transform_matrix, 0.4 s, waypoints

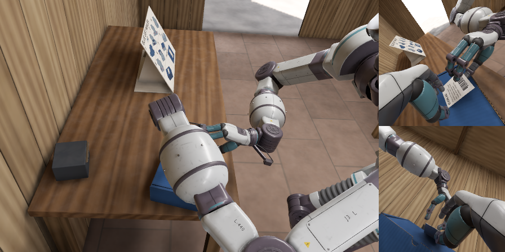R 596 1 916, 86 21 -47, 46 11 88, 37, tips 21 28 153, 30 86 155, 6 86 154. L 687 28 916, 1 13 -99, 1 99 13, 44, tips 22 -26 153, 30 -90 155, 5 -91 154. Base. Camera 633 734 1673, 1 -74 -67, -99 -8 7
right matrix: -0.235 0.460 0.856 0.596 0.972 0.109 0.209 0.001 0.003 0.881 -0.472 0.916; gripper: 0.037; thumb: 0.021 0.028 0.153; index: 0.030 0.086 0.155; middle: 0.006 0.086 0.154
left matrix: -1.000 0.013 0.009 0.687 0.015 0.991 0.135 0.028 -0.007 0.135 -0.991 0.916; gripper: 0.044; thumb: 0.022 -0.026 0.153; index: 0.030 -0.090 0.155; middle: 0.005 -0.091 0.154
base: 0.000 0.000 0.000

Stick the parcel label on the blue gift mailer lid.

right matrix: -0.112 0.473 0.874 0.614 0.994 0.054 0.098 0.006 0.000 0.879 -0.476 0.916; middle: 0.006 0.086 0.155
left matrix: -1.000 0.014 0.007 0.687 0.015 0.991 0.134 0.027 -0.005 0.134 -0.991 0.916; gripper: 0.043; middle: 0.005 -0.090 0.154
